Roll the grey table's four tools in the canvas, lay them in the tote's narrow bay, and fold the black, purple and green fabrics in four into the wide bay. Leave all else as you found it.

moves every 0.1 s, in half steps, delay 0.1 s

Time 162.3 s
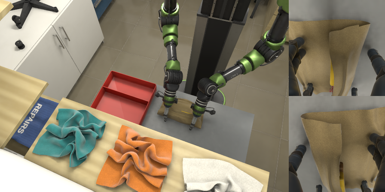C561 R516787388503600494536505593118t500432645i512567647m488567646e518710492 L550787375492600498464495407118t500568645i512433647m488433647e635712433

L500506500
R500502500
hold
hold
hold
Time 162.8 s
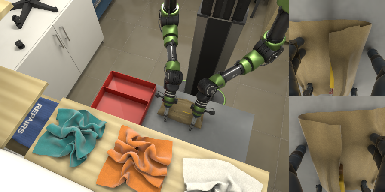C561 R516788388503600494536505593118t500432645i512567646m488567646e518710491 L550788375492600498464496407118t500568645i512433647m488433647e635713433

R502502502 L502502502
R502504502 L502504502
R501504504 L503504505
R503504508 L505504509
R504504515 L506504513
R507504519 L508504517498500502500
R507502521 L509502520
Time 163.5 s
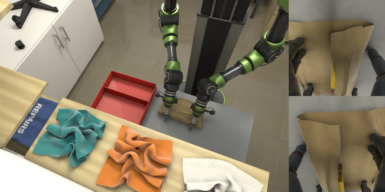C561 R516788389503600494536504593118t500432645i512567646m488567646e517710492 L551788376492600499464496407118t500568645i512433647m488433647e635712433

R507502523 L509504522
R507504523 L509504522
R507504521 L509504522i500499499
R507504521 L511504522
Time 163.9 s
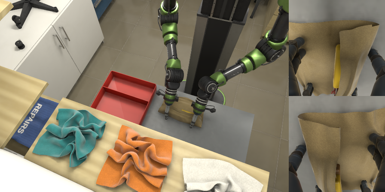C561 R518788392503600494536505593117t500432645i512566646m488567646e517709495 L552788379492600498464496407118t500568645i512434647m488433647e638712433

R507504521i500502500 L511504520
R507504519 L508502517i500498500
R504504517 L506502513
R502502510 L505502509
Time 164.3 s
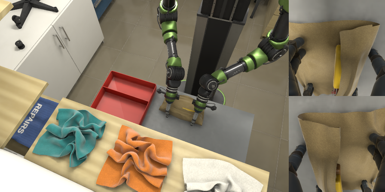C561 R519788395503600494536504593118t500432645i512566646m488567646e515708497 L553788382492600498464495407118t500568645i512433646m488433647e640712434

hold
hold
Li500500501
hold
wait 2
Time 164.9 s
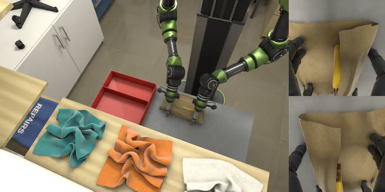C561 R519788396503600494536505593118t500432645i512567647m488567646e515707498 L553788383492600498464495407119t500568645i512433647m488433647e641711434

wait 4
R501504508 L503504507
R502504510 L505504509
R506504517 L508504515
R507504521i500502500 L510504518
R507504523 L509504522i500500499
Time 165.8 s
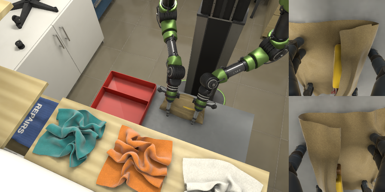C561 R520788397503600494536505593118t500432645i512567647m488567646e515707499 L554788384492600499464496407119t500568645i512433647m488433647e642711434

R507502523 L509504522
R507502521 L509504522
R507502523 L509504520
R507504523i500500501 L509502520
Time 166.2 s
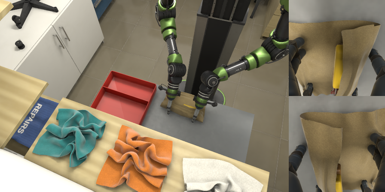C561 R521788401503600494536505593118t500432645i512568647m488567646e513706501 L555788388492600498464495407118t500568645i512434646m488433647e644711434

R507504521 L509502520
R505504519 L508502517
R504504515 L506502513i500499501
L505502509
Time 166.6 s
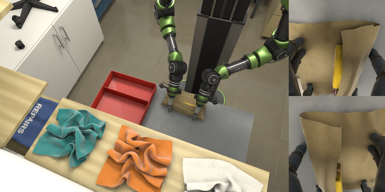C561 R522788404503600494536505593118t500432645i512567647m488567646e511705503 L556788391491600498464495407118t500568645i512433646m488433647e646710433

Ri500501499
R499504506
hold
R499504504
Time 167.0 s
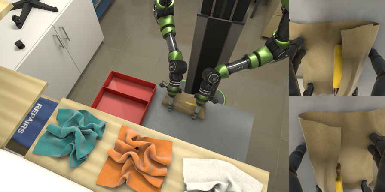C561 R523788405503600494536504593118t500432645i512567647m488567646e510705504 L557788392492600498464495407118t500568645i512433647m488433647e647710433

hold
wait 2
R499498504494500501500t500502500i500499499m500499500 L503498505496500501500t500498500i500501500m500501500
R501490506492500503500i500501500 L503494507494498501500t500497501
R501486508490500502500t500505502i500497501m500496501 L505490509t500493502i500504501m500504501
